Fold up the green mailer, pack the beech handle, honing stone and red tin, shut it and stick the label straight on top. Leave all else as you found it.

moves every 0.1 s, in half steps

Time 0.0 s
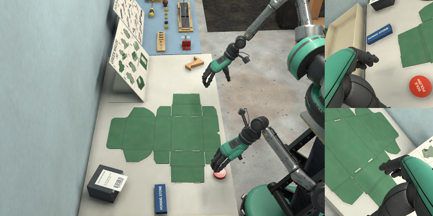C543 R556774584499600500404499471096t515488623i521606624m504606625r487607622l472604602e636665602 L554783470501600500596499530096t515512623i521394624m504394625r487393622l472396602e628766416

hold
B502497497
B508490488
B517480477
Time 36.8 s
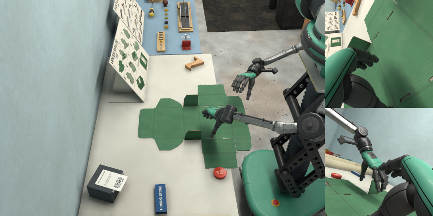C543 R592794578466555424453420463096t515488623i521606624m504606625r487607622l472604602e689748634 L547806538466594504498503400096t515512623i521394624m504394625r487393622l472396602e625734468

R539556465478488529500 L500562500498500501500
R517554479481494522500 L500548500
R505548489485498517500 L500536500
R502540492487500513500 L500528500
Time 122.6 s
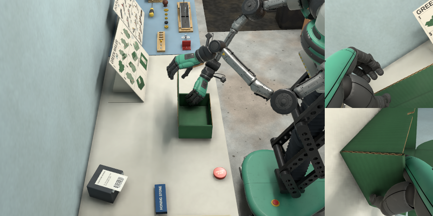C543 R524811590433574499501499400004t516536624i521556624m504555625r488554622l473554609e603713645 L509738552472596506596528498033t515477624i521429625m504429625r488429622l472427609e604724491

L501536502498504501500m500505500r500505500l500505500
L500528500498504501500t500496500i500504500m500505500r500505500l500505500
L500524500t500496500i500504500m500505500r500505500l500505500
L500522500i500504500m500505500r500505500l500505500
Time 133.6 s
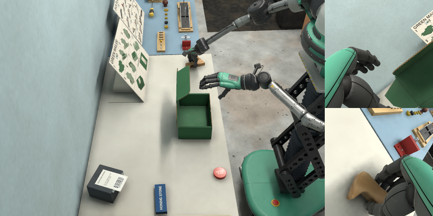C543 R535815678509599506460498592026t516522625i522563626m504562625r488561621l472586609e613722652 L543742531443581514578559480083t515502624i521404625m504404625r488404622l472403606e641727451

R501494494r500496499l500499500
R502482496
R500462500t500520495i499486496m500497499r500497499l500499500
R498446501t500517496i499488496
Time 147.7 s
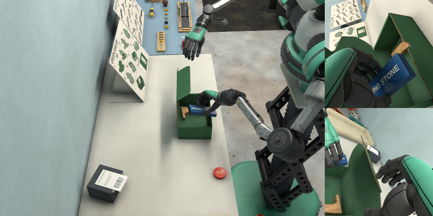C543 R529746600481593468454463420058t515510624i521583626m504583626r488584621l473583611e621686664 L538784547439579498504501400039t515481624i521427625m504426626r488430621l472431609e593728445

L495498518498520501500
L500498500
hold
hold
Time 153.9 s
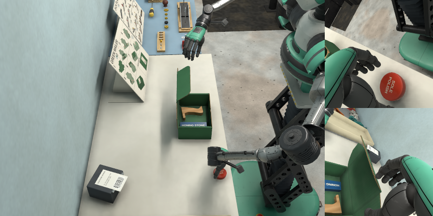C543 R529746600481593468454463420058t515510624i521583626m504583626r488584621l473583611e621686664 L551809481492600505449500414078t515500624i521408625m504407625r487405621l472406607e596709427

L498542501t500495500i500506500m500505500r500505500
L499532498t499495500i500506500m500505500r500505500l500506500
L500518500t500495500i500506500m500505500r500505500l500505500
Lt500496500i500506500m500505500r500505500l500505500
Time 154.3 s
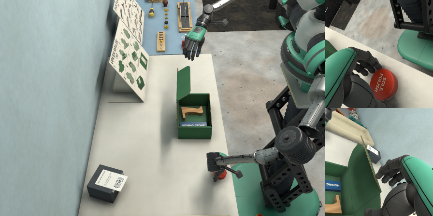C543 R529746600481593468454463420058t515510624i521583626m504583626r488584621l473583611e621686664 L551816481492600505449501414065t515494624i521415625m504413625r487412621l473417609e595714430

Lt500496500i500506500m500505500r500505500l500505500
Lt500496500m500505500r500505500l500505500
Lt500495500i500505500m500505500r500505500l500505500
Lt500495500i500505500m500505500r500505500l500505500
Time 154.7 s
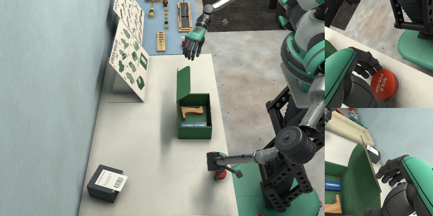C543 R529746600481593467454463420058t515510624i521583626m504583626r488584621l473583611e621686664 L551816481492599506449501414055t515489624i521419625m504419625r488418621l473424609e595714430

Lt500495500m500505500r500505500l500505500
Lt500501500i499500500m500505500r500505500l500505500
Lt500496500i500502500m500501500r500504500l500496500
Lt501486498i500507499m500502499
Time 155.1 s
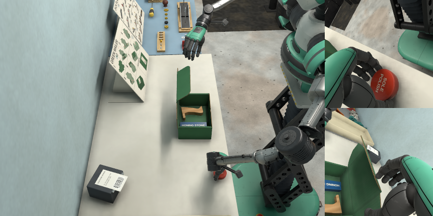C543 R529746600481593467454463420058t515510624i521583626m504583626r488584621l473583611e621686664 L551816481492599506449501414053t515489625i521419625m504423625r488424621l472429609e595714430

Lt501477496i500512499m500503499
Lt501477496i499513499m500506499
L501500497t501477496i499516498m500509498r500502500l500501500
L501492497r500503500l500502500
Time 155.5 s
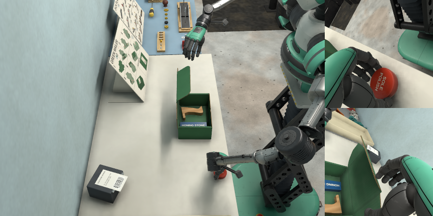C543 R529746600481593467454463420058t515510624i521583626m504583626r488584621l473583611e621686664 L551816481492599506449501414049t515485624i521419625m504422625r488426621l472424609e595714430

L500480500e499484491
L500466500e500476486
L500454500e506472479
L502436499e514466474
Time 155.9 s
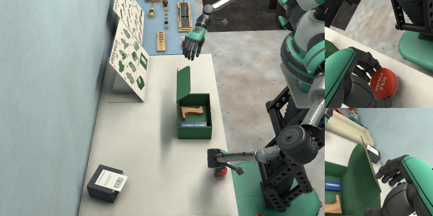C543 R529746600481593467454463420058t515510624i521583626m504583626r488584621l473583611e621686664 L551809481491599505449500414049t515485624i521420625m503422625r488428621l472426609e596709427

L503420498e522460468
L504412499500498500500e521454470
L503416508503492501500
L496424534507468507500
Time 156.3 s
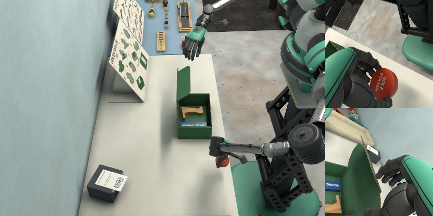C543 R529746600481593467454463420058t515510624i521583626m504583626r488584621l473583611e621686664 L551792481490599505452500412049t515485624i521420625m503422625r488428621l472426609e600700421

L492434560511444512500
L489452582512440514500
L485468594511446512500
L483480598511458509500
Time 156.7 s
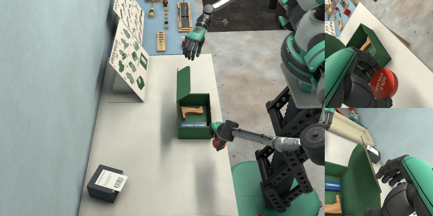C543 R529746600481593468454463420058t515510624i521583626m504583626r488584621l473583611e621686664 L549781497479598505489503401049t515485624i521420625m503422625r488428621l472426609e605697417

L484486595510466508500e461504521
L486492591508468509500e459510525
L486494588508470509500e469538530
L490498586508470509500e484568534
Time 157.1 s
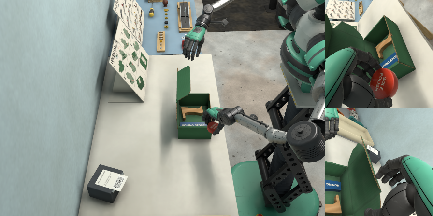C543 R529746600481593468454463420058t515510624i521583626m504583626r488584621l473583611e621686664 L545779516473596505513509401049t515485624i521420625m503422625r488428621l472426609e598701422

L488502587507466510500e493590543
L485508596508456512500e496610563
L480516607511446512500e501626588
L477524614513440516500e510632616
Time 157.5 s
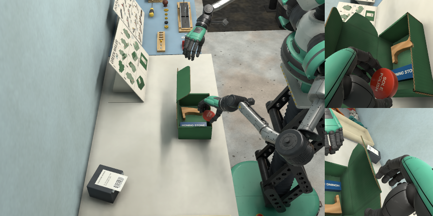C543 R529746600481593468454463420058t515510624i521583626m504583626r488584621l473583611e621686664 L542781536465594500542516410049t515485624i521420625m503422625r488428621l472426609e596722435

L481526606511442517500e519618627
L491518566508462512500
hold
L500502500
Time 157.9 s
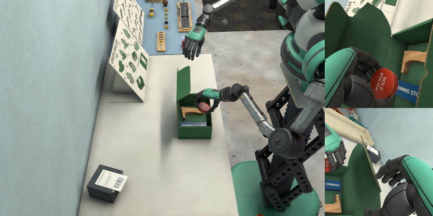C543 R529746600481593467454462420058t515510624i521583626m504583626r488584621l473583611e621686664 L539784550459591495563524426049t515485624i521420625m503422625r488428621l472426609e599738453

hold
hold
hold
L501500504
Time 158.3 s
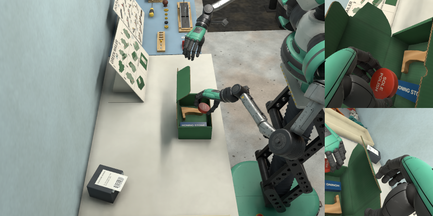C543 R529746600481593468454463420058t515510624i521583626m504583626r488584621l473583611e621686664 L539784550459591495563524426049t515485624i521420625m503422625r488428621l472426609e599738453

hold
L501500502
hold
hold
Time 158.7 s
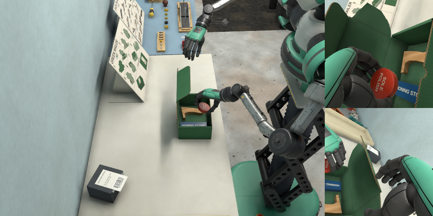C543 R529746600481593467454463420058t515510624i521583626m504583626r488584621l473583611e621686664 L539784550459591495563524426049t515485624i521420625m503422625r488428621l472426609e599738453

L497502499
L476508499500500493500
L456514498498500487500
L457522500498500482500
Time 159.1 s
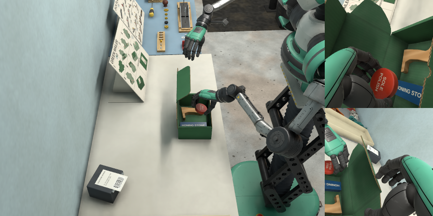C543 R529746600481593468454463420058t515510624i521583626m504583626r488584621l473583611e621686664 L534786550463593495564521426049t515485624i521420625m503422625r488428621l472426609e596737455

L468532499498500479500
L481546500501500476500
L490558499500500474500
L496558501499500477500
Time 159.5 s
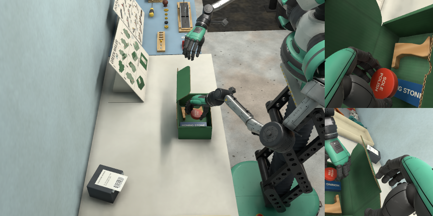C543 R529746600481593468454463420058t515510624i521583626m504583626r488584621l473583611e621686664 L530796550480598493566509426049t515485624i521420625m503422625r488428621l472426609e591735459

L497554499501500483500
L499548498499500488500
L499542498499500491500
L500534500501500494500
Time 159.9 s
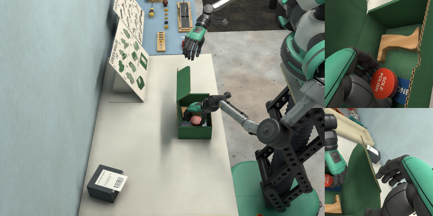C543 R529746600481593468454463420058t515510624i521583626m504583626r488584621l473583611e621686664 L530807550490599493567501426049t515485624i521420625m503422625r488428621l472426609e590736464

L500526500501500497500
L500514500
hold
hold
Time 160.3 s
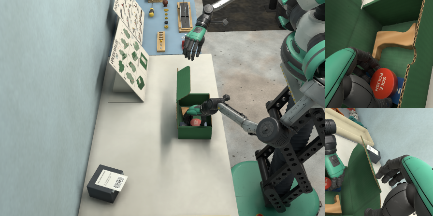C543 R529746600481593467454463420058t515510624i521583626m504583626r488584621l473583611e621686664 L530811550492599493567500426049t515485624i521420625m503422625r488428621l472426609e591737465

hold
hold
Lt500477496m501508498
L501500497
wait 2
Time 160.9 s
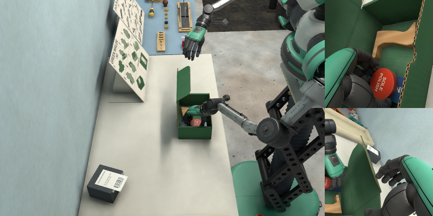C543 R529746600481593467454463420058t515510624i521583626m504583626r488584621l473583611e621686664 L530811550492599493567500426049t514485624i521420625m504422625r488428621l472426609e591737465

hold
L501500502501498497500t501488498i500508499m500504499
Lt501500500i500500501m500501500
L501496502t500501500i500499500m500499500r500499500l500499500
